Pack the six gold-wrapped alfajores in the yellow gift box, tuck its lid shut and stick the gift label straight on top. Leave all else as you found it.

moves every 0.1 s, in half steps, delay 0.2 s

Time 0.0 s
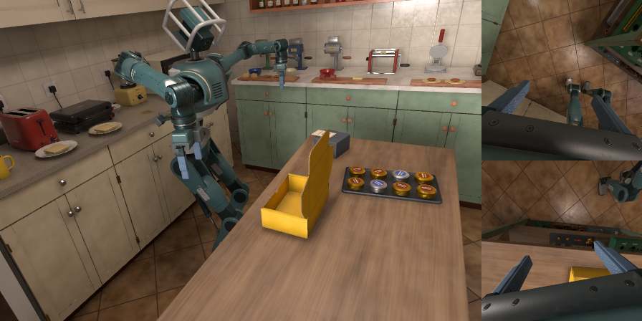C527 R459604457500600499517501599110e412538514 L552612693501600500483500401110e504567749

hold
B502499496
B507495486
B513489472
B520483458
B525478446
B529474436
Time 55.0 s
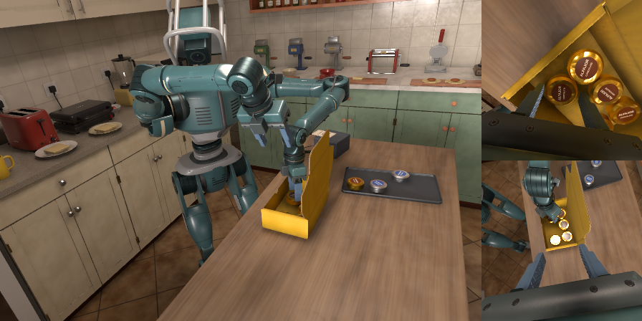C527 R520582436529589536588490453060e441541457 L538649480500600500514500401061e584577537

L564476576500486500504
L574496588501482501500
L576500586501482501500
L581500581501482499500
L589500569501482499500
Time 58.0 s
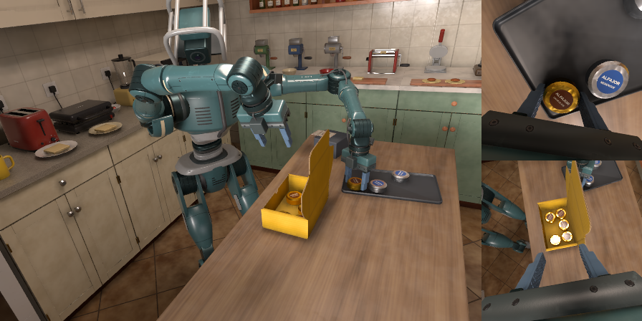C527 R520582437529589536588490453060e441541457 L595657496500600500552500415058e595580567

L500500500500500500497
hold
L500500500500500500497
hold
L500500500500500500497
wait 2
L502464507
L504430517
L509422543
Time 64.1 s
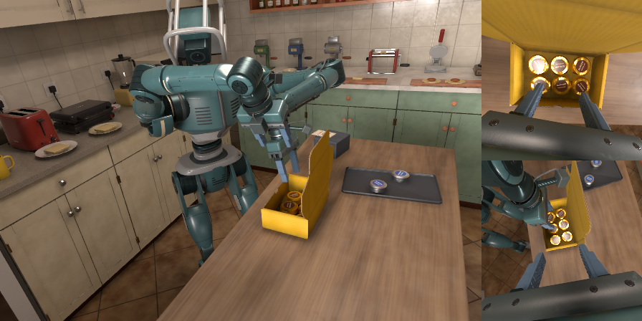C527 R520582437529589536588490453060e441541457 L534625468519596480438496422063e577562529

L501488501497532492500
L500492500498520496500
L500498500500508497500
L500500500
hold
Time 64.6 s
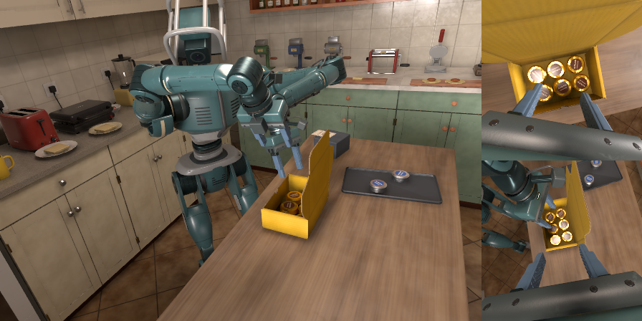C527 R520582437529589536588490453060e441541457 L534622468520594473420500440066e579560532

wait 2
B500499502
B500495508
B499489518
B499483528
B499478537
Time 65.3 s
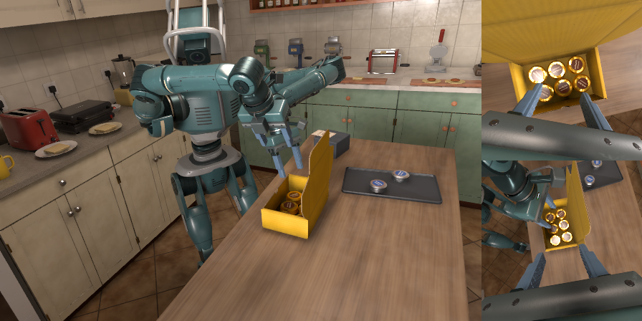C527 R521582437529589536589490455060e441541457 L534622468521594473421500439066e578560532

B499474545
B499470552
B499467557
B499464561
B500463563
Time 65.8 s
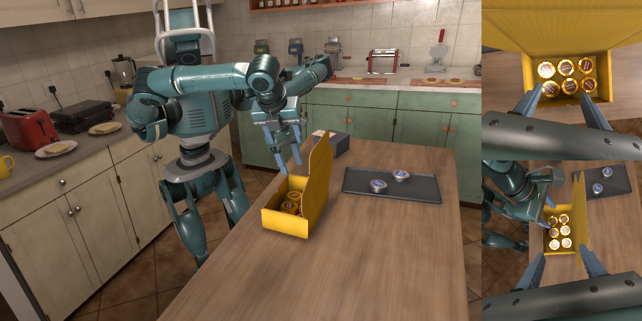C527 R527582441523589540595490469060e445541449 L536622475525594476431500427066e570560543

B500462564
B500462564
B499463563
B499466559
B499470553
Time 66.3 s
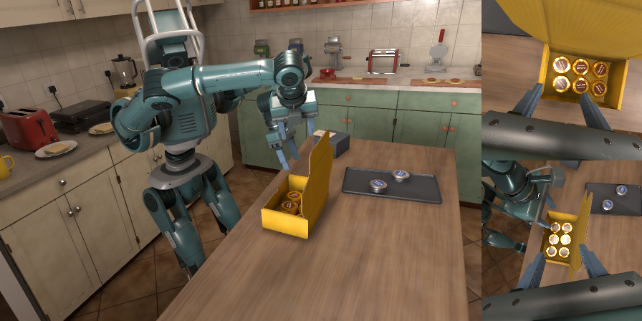C527 R536582449513589544599490492060e454541438 L537622484530594483450500414066e554560558

B499473547
B499477539
B499482531
B500488522
B500493512
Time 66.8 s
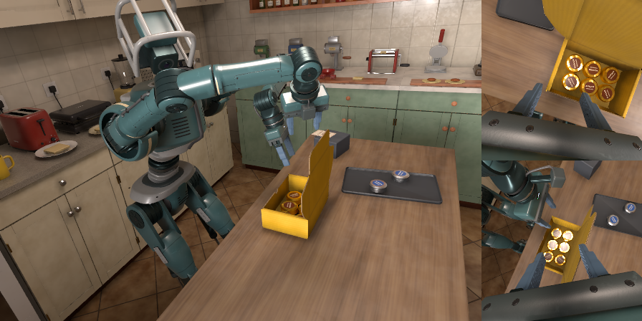C527 R541582457505589546599490510060e464541431 L535622491532594489466500406066e537560569

hold
hold
hold
hold
hold
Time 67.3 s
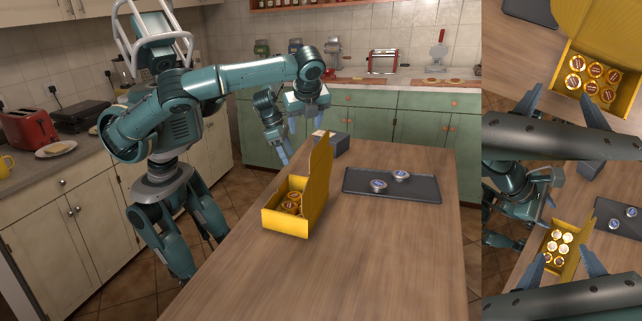C527 R542582458504589546599490512060e465541430 L535622492533594489468500405066e536560570

hold
R508498488500514500500 L510500501491480522497
R516494476500528500500 L520500499484458542500
R521494468500534500500 L528500498479448554497
R520494469500534500500 L528498498479448554500
R518494468500534500500 L533492500479448551497
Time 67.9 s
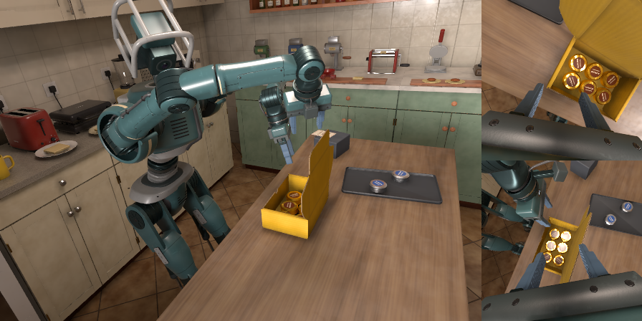C527 R543581456508589545599490502060e464541429 L537622492521597488483491402063e536563573

R518494468500534500500 L537488501479448551500
R520494469500532500500 L544484502479448551497
R520492469500532500500 L551482506479450551500
R518492468500534500500 L563474511479448554497
R517494469500532500500 L572466513479450554500
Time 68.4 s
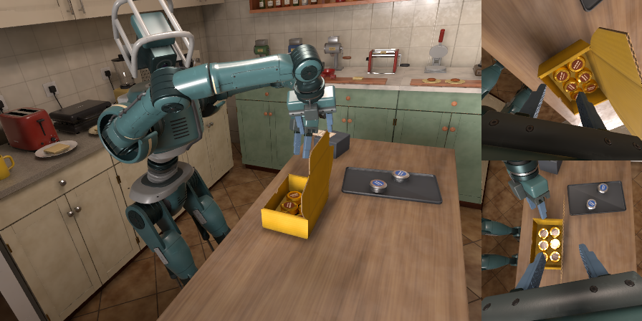C527 R548580448521589541596490472060e462539427 L547621492484594470537477410054e537572581

R512498481500520500500 L583458518479450551497
L589458518480452549500
R500500500 L584470511484460539497
L571484502489472528500
L541494496495484514497
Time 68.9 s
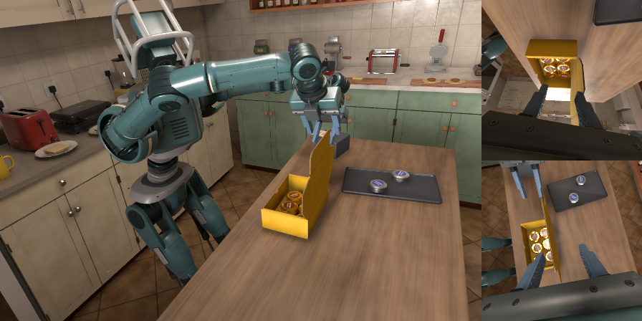C527 R551579442530589536588490453060e461538427 L566612497464573441580492441048e537579585

hold
L500502500500500500497
hold
L500500500500500500497
L500500500
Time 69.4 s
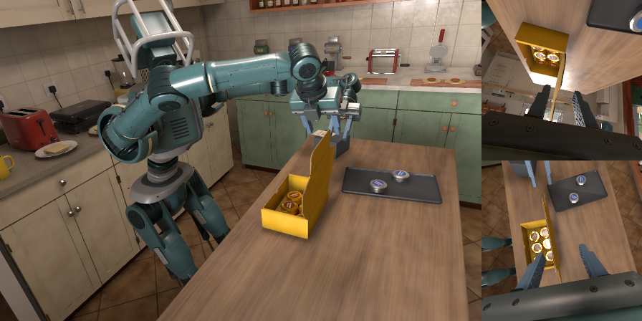C527 R551579442530589536588490453060e461538427 L576610497463564433588500452039e538581580

L500500500499500499497
hold
R500500500500500500482 L500500500500500500497
R498514509496502502500e500502497
R496536523491502508466e500508497 L500500500500500500497e500492500
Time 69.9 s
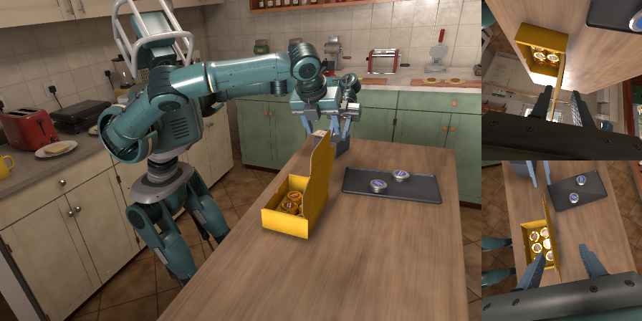C527 R551579442530589536588490453060e461538427 L576610497464564432588500452033e538581581

R492552533486502509500e506506500
R492556536486502509478
R493558526489502503500
R498562511493500499490
R500566500496500496500
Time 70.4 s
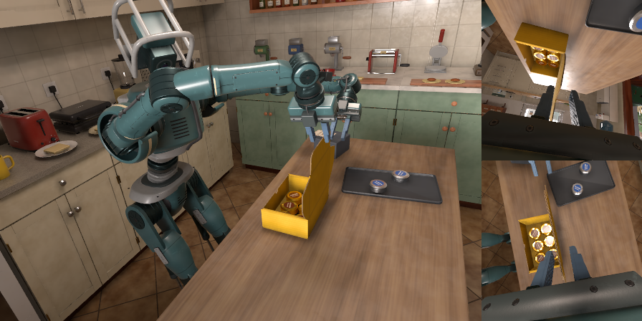C527 R550589448525593527587491452020e462539427 L576610497464564432588500452027e538580581

R501566499497500495500
R497550500492500485500e484506475
R493526502483500471500e463488469
R486506504478500459500e446470470
R481504507473502452500e444460482
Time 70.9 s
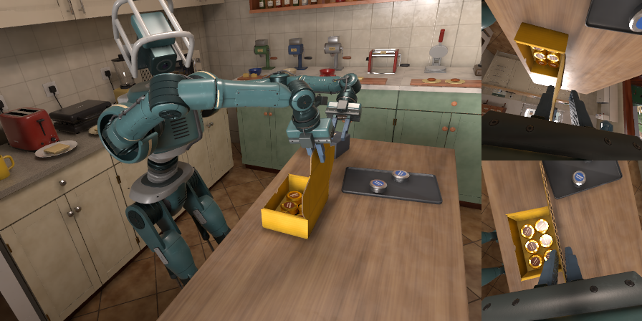C527 R550604449532592521586480453014e458541422 L576610497464564432588500452027e538580581

R483504507476500455500e455456500
R488504508481498464500e473452521
R492506503483500471500e485452538
R493508502484500473500e493464534
R494510500484500473500e496494504
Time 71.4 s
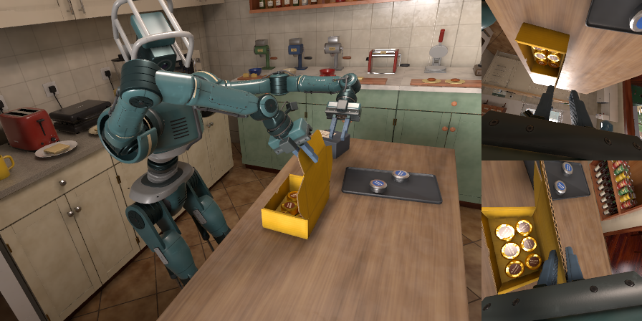C527 R546604451562578505573445460015e449532421 L575610497464564432588500452027e538580581

R499510499484500473500e501532466
R503510497483502471500e507564442
R503510497481502467500e510586431
R503512497481500464500e512598436
R505510497486500471500e512584454
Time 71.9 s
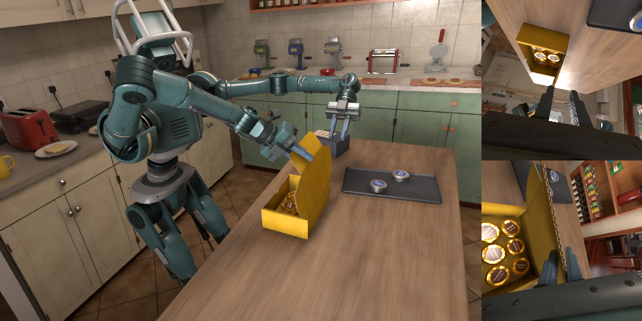C527 R544604452580560496557423470014e447533419 L575610497464564432588500452027e538580581

R507510495492502485509e510556474
R509500492502502507500e499518489
R511492491513502528513e492486500
R511480491519502539500e488458516
R507468495522502541510e490458520
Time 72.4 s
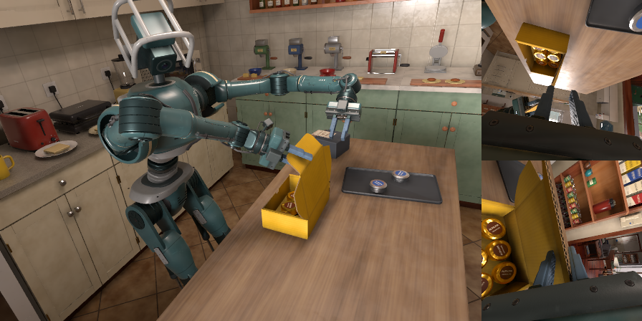C527 R544605452588546492543413477024e448548409 L576610497464564432588500452027e538580581

R499454501521502540500e492478509
R491438508522500541515e497496500
R496438504524500543500
R513448501524498543525
R534462495522498541500
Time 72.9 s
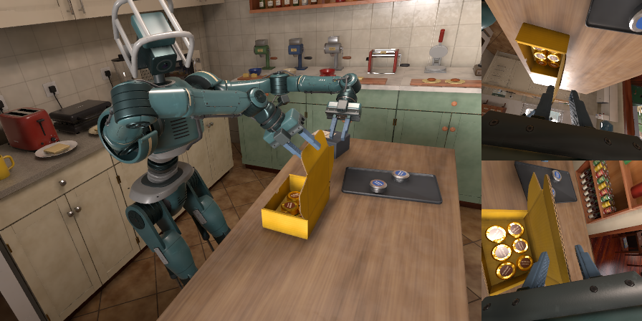C527 R545595451567574502569439462051e446541411 L576610497464564432588500452027e538580581

R548478489519498536500
R554486484517500529500
R538492488512500519500
hold
hold
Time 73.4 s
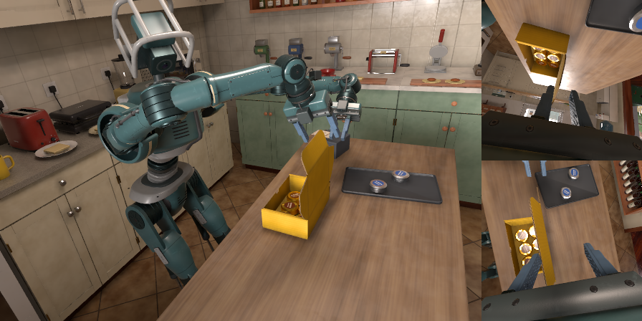C527 R553586449538591518585473455076e461546421 L576610497464564432588500452027e538580581

hold
hold
hold
R493504502499502499500
R485510505
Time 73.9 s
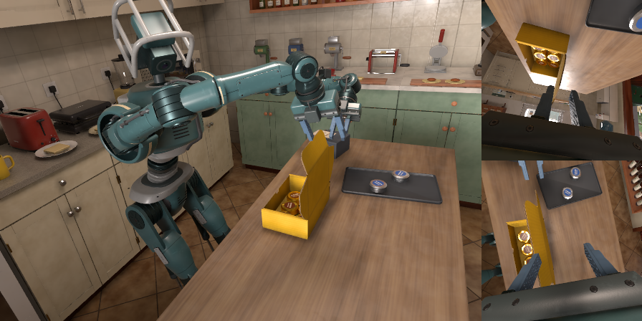C527 R555585448535592520586477454076e464547423 L576610497464564432588500452027e538580581

R489514503500502500500
R496518502
R497520503499500499500
R493518505
R486522506499500499500
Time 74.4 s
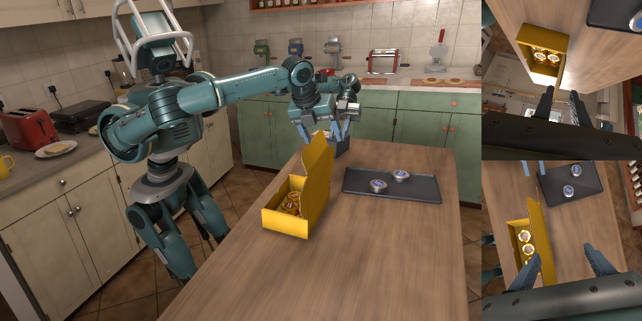C527 R553588449536591519585477453076e462547421 L576610497464564432588500452027e538580581

R485528508500500497500
R481534510
R479540511499500499500
R481548510
R485554508499500501500
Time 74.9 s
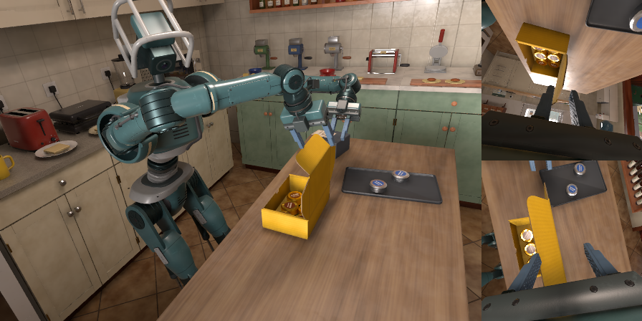C527 R549593452537591519585475453076e458548417 L575610497464564432588500452027e538580581

R490558505500500503500e501512493
R497558500502500507500
R505562494504502517500
R515562489506502527482
R516560488504500528500
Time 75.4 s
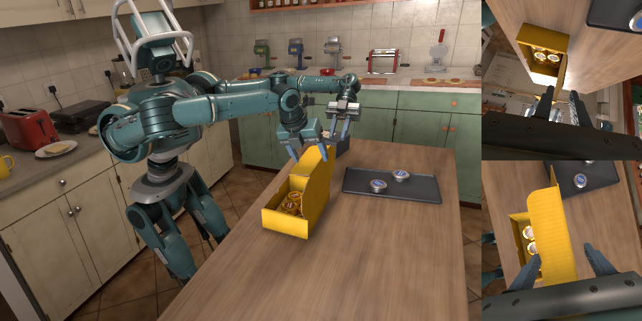C527 R546606454534592520586479453076e458550415 L575610497464564432588500452027e538580581

R513552488501500523464
R508540494498500517500
R507532498499500513500
hold
R503508500
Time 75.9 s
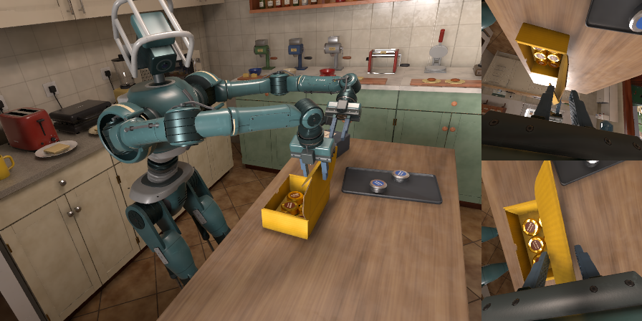C527 R549618451514596523587498451041e468559421 L576610497464564432588500452027e538580581

hold
R500502500500500500490
R500502500500500500490
R503500500500500500490
R503498500499500499490
R501498501499500499490
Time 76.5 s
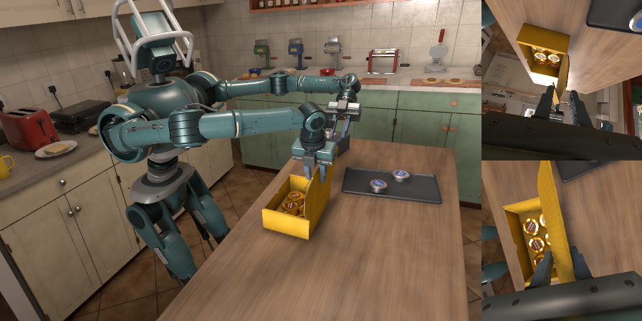C527 R549620452512597523587500452028e470561423 L576610497464564432588500452027e538580581

R499498501500500500492
hold
hold
R500500500500500500537
hold
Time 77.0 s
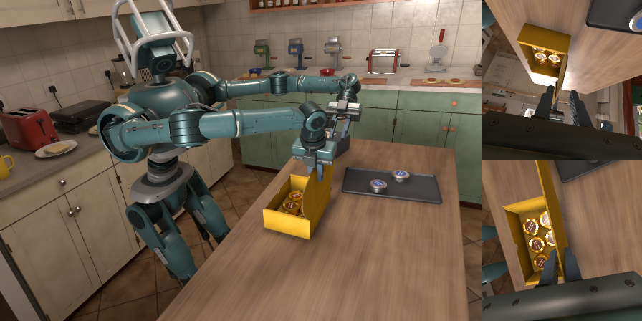C527 R549619452512597523587500451013e470561423 L576610497464564432588500452027e538580581

hold
hold
hold
hold
hold
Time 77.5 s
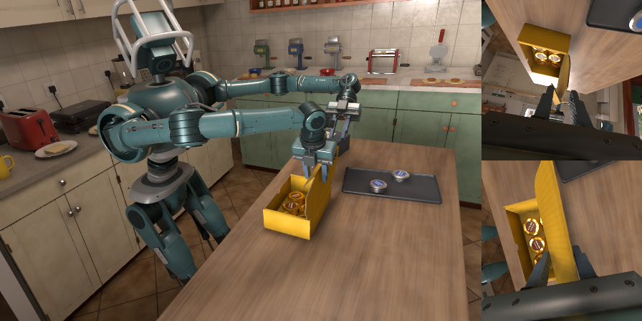C527 R549619452512597523587500451044e470561423 L576610497464564432588500452027e538580581

hold
R500490497501500496518
R500470497501500490500
R497450497501500487521
R496440502
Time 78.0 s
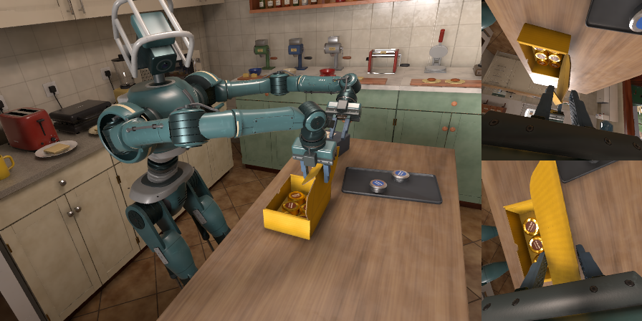C527 R549619452513596523587500452055e469561422 L576610497464564432588500452027e538580581

R494438500
R497438497
R492444482507500498500
R481456464518500492500e461494462
R470476444528500487488e441512437
